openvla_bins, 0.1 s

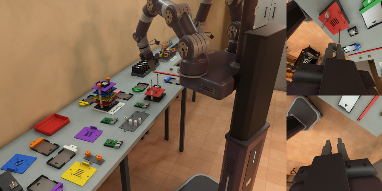R 358 -259 1599, 4 88 47, -21 -45 87, 21. L 59 -171 1489, 36 78 51, -28 -43 86, 13. Base. Camera 1604, -4 -88 -47

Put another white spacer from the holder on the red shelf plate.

128 128 128 128 128 128 56 129 132 134 128 128 128 0 128 128 128
